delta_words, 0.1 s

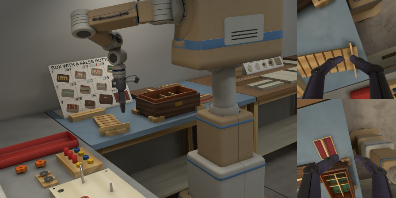R 377 308 1795, 0 100 0, 30 0 -95, 34, tips 0 -25 146, 0 25 147. L -148 456 1496, 1 100 1, 20 1 -98, 14, tips 0 15 146, 0 -15 146. Base. Camera 1381, -2 27 96, 100 7 0

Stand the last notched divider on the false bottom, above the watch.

R near 1 open 1t500499501i500501500 L left 26 down 17 near 26 ccw 8 open 1t500499500i500500500
